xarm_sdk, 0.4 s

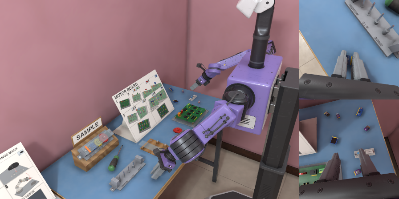R 471 -360 127, 64 -5 -77, -9 -100 0, 45. L 365 381 27, 45 40 -80, 66 -75 0, 16. Base. Camera -113 1157 987, 46 -73 -51, -86 -51 -4
right.set_servo_cartesian([471.2, -360.0, 126.7, -179.7, -39.9, -5.3])
right.set_gripper_position(409)
left.set_servo_cartesian([364.5, 381.5, 26.9, 180.0, -37.1, 41.7])
left.set_gripper_position(141)
base.move(0.0, 0.0, 0.0)

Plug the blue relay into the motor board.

right.set_servo_cartesian([471.2, -360.1, 126.7, -179.7, -40.0, -5.3])
left.set_servo_cartesian([367.8, 372.7, 56.3, 180.0, -37.1, 37.0])
left.set_gripper_position(68)
